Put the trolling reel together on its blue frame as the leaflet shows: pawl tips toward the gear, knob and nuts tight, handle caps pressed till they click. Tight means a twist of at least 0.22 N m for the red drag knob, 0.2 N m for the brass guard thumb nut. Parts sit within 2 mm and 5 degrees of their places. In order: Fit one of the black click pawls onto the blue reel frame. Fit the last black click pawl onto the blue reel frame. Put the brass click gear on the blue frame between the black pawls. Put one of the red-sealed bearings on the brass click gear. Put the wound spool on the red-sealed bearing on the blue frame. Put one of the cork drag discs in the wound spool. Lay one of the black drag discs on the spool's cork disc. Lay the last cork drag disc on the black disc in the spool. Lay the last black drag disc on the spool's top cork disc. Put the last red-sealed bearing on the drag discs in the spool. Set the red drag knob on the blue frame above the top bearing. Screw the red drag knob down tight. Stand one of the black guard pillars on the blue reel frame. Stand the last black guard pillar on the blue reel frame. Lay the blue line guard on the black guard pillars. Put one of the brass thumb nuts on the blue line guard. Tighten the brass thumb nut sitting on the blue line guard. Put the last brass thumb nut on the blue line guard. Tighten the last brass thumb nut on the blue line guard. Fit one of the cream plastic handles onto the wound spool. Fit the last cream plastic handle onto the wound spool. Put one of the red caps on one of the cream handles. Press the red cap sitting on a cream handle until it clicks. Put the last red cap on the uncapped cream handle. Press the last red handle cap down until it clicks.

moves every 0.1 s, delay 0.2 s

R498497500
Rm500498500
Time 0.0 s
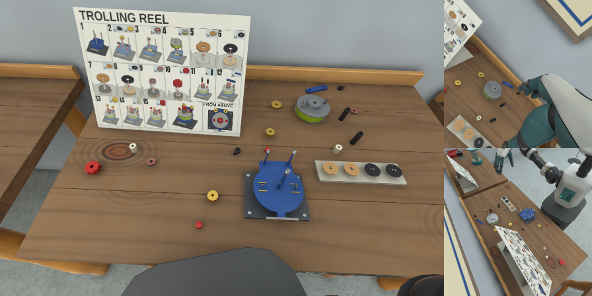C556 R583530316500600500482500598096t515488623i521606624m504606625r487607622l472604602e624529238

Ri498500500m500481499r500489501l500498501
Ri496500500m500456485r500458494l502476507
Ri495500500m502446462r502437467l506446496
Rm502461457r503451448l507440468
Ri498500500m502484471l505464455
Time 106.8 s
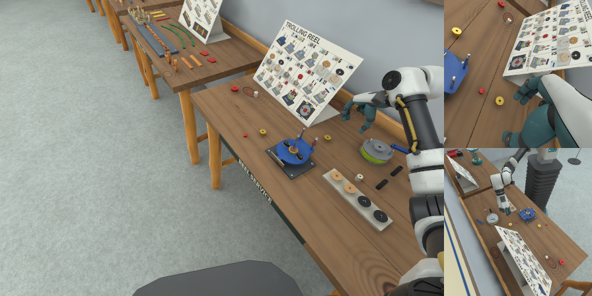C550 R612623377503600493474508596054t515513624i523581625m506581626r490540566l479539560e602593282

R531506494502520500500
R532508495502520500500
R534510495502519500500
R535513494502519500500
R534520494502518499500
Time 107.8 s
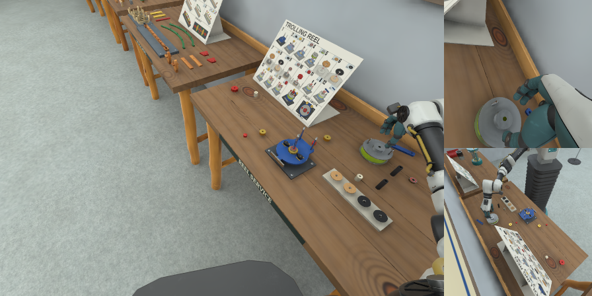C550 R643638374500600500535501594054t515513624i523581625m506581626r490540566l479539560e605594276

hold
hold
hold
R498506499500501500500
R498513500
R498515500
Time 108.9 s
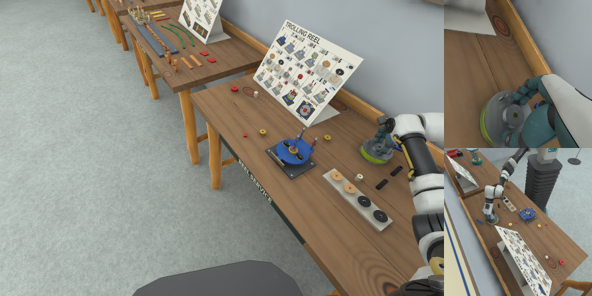C550 R643648374500600499537501593054t515513624i523581625m506581626r490540566l479539560e601598278

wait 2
Rt500512500i500488500m500488500
hold
Rt500511500i500488500m500487500
Rt500503500i500498500m500498500
Ri500498499m500498499
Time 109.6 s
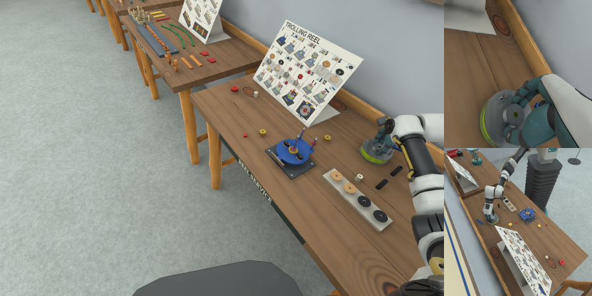C550 R643648374500600499537501593034t515523624i523571626m506571626r490540566l479539560e601598278

Rt501510498i499495499m500495498r500500498l500500498
Rt501517495i499491498m500491497r500500497
Rt501519495i499490498m500490497r500500497l500500497
Rt501520494i499489497m499489496r500500497
Rr500500497l501500497
Rr500500497
Rr500500497l501501498
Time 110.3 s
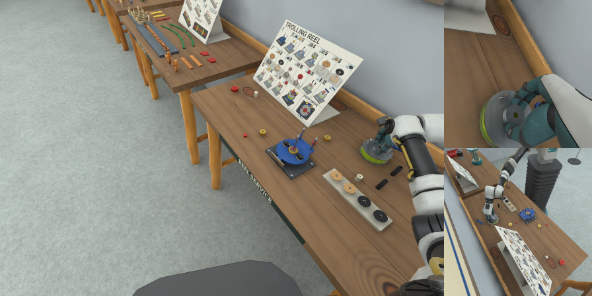C550 R643648374500600499537501593030t515524624i524569625m506569625r490540562l479539556e601598278

Rt502516496i499492498m500490497r500501497l500500498
Rt501513497i499493499m501492498l500500498
Rr500501498l500501498
hold
R499497498r499501499l500501499
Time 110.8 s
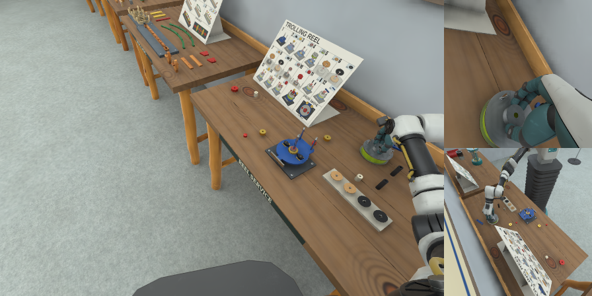C550 R643648374500600499537501593029t515524624i524568625m506569625r490541557l479540552e601598278

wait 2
Rr500501499l500501499
hold
R499497499
R499496499501500500500
R499494499
R499491499
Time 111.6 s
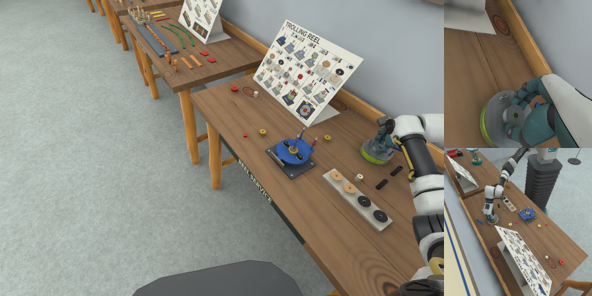C550 R643648374500600500537500593030t515524624i524568625m507569626r490542556l478542551e601598277

R497487499
R492482499500501500500
R484478498t502516496i498492498m499491497r500501500
R473476497500502500500t502518496i498491498m499490497
R463475496500503500500t502520494i498490497m500489496
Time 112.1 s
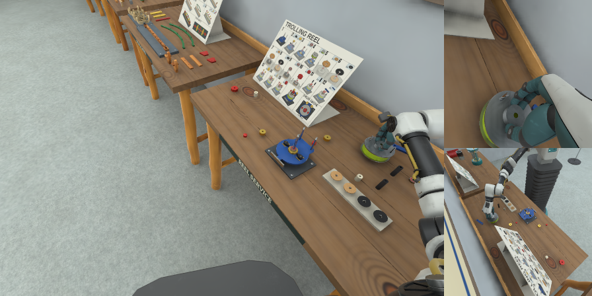C550 R640642374500600500538500593029t516524624i524568626m506569626r490542556l478542551e603597275

R457476496500504500500
R455476496500505500500
R453477496500505501500
R454477497500504501500
R458480497499503500500
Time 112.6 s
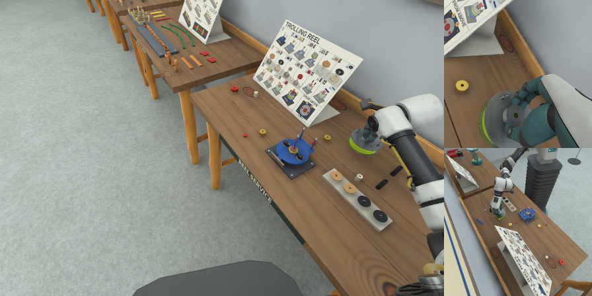C550 R619631372500600501544499590029t516524624i523568625m507568625r490543556l478542551e604599270

R462484498499503500500
R472492498
R482498499
R492500498t500519495
R497499499
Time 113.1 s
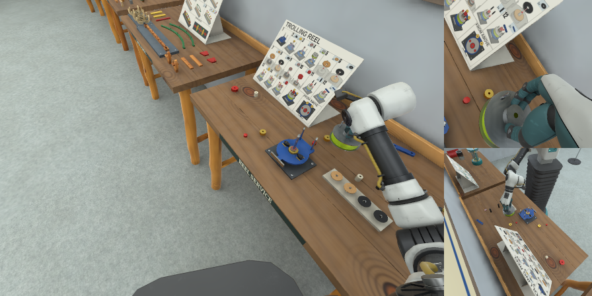C550 R603625371500600500548500588029t516524624i523568625m507568625r490543556l478542551e596606274

hold
hold
hold
R498495499
R499488499e501490499
R499479499e500481499
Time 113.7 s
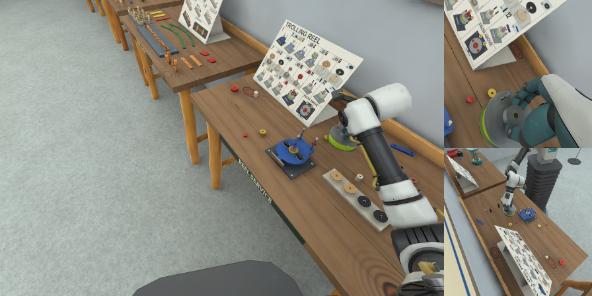C550 R603626371500600500548500588029t516524624i523568625m507568625r490543556l478542551e595607274

R500471499e500474500
R498471498e500475500
R499473499e501476500
R499476500e500477500
R499480500e500478499
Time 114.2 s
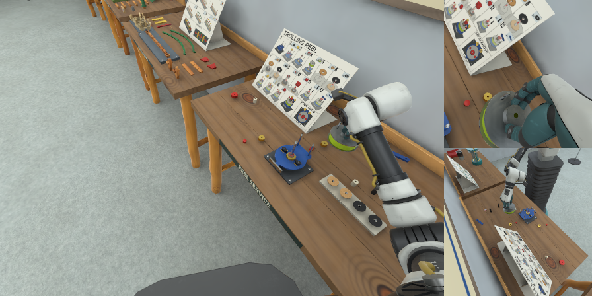C550 R602624373500600500548500588029t516524624i523568625m507568625r490543556l478542551e594606276

R499486499e499482497
hold
hold
hold
hold
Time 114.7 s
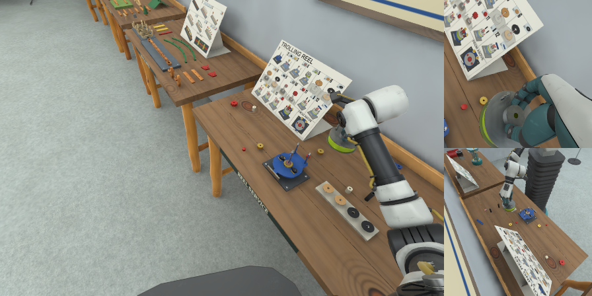C549 R602626373500600500548500588029t516524624i523568625m507568625r490543556l478542551e593608276

hold
R492492499500501500500
R484488498t499520495i499491498
R470490497501502500500
R458494496500504500500
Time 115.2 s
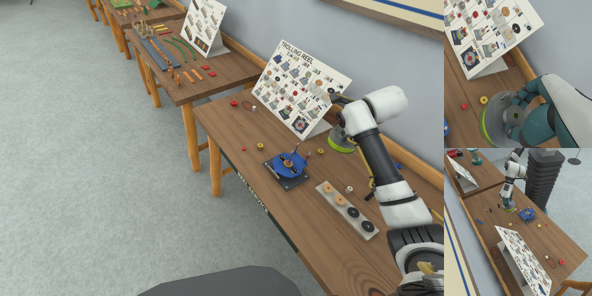C549 R601626373500600500549500587029t516524624i523568625m507568625r490543556l478542551e591609278

R449499496500505500500
R446500497500505500500
R446501496500505500500
R448502496500505500500
R458505496t502520495i499492498
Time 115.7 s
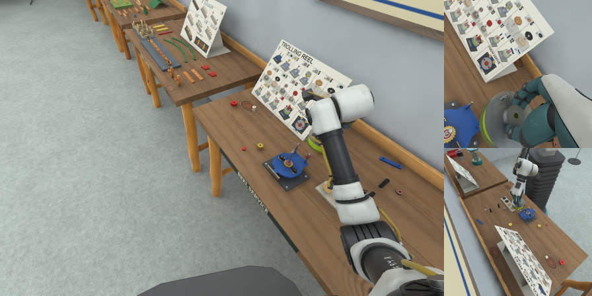C549 R579625372500600501555500584029t514524624i524567625m507569625r490543556l478542551e565621283

R469508497499502500500
R483511497
R493511498500501500500
R499507499
hold
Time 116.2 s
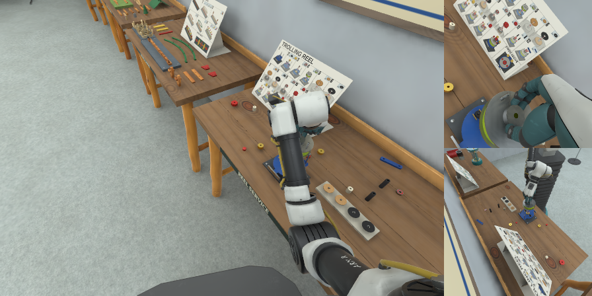C549 R563629371500600500559500581029t515524624i524567625m507568625r490543556l478542551e549624283

R499498499
hold
hold
R499498499500498500500
R498500500500495500500
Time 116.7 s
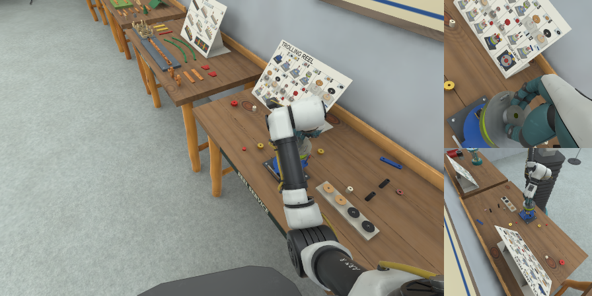C549 R563632370500600500559500581029t515524624i524567625m507568625r490543556l478542551e549625282

R498501500500495500500
R499501500
R499500499
R499500499
R499501499
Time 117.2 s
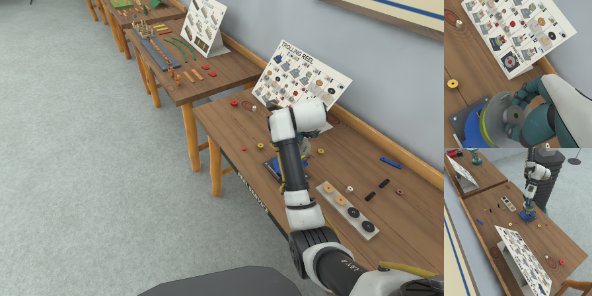C549 R562633371500600500555500584029t515524624i524567625m507568625r490543556l478542551e550625281

R499502498
R499502498
R499502499
R499502499
R499501499t502520494
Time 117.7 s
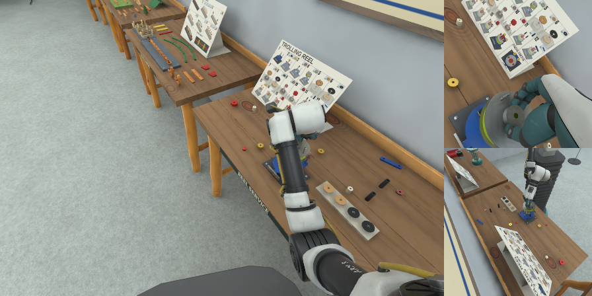C549 R562635371500600500555500584029t515524624i524567625m507568625r490543556l478542551e550626280

R499500499
R499500499
R499502499
R499504499
R499506498500500500500
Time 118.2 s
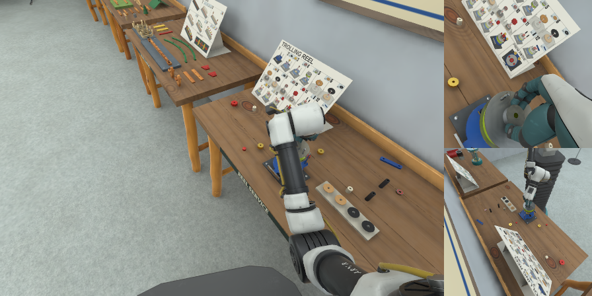C549 R562636371500600500555500584029t516524624i524567625m507568625r490543556l478542551e550626280

R499504499
R499503499
R499503498
R499503498
R499504499
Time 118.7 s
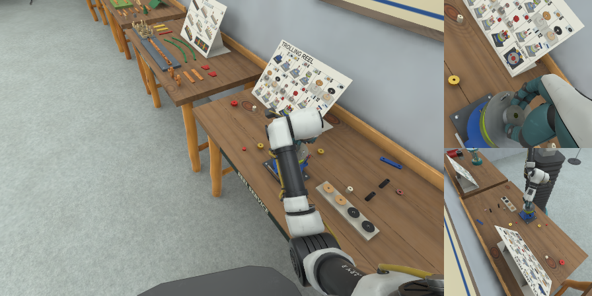C549 R562640371500600500555500584029t516524624i524567625m507568625r490543556l478542551e550627278

R499504499
R499503499
R499503499
R499503499
R499504499
